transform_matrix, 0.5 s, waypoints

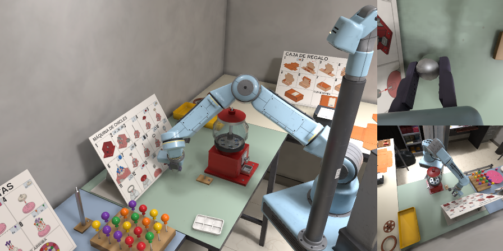R 463 437 42, 30 -23 -93, -60 -80 0, 29. Base. Camera -616 843 918, 80 -33 -50, -38 -92 0
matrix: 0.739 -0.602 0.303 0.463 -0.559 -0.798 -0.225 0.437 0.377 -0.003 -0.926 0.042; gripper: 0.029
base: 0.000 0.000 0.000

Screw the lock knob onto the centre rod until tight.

matrix: 0.845 -0.405 0.349 0.395 -0.376 -0.914 -0.151 0.347 0.380 -0.004 -0.925 0.182; gripper: 0.001
